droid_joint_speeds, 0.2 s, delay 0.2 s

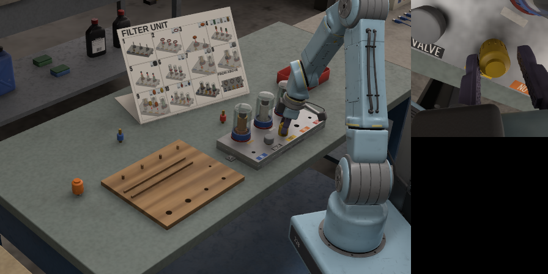R joints 106 28 17 125 -2 27 -82, 76 -418 908, 17 -8 -98, -36 -93 1, 38. Torso joints 511. Base. Camera 802 1040 1918, -26 -80 -55, -96 29 4

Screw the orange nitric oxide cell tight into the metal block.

[0.01, -0.28, 0.05, -0.07, -0.05, 0.40, -0.07, 0.42, 0.000, 0.000, 0.000, 0.00]
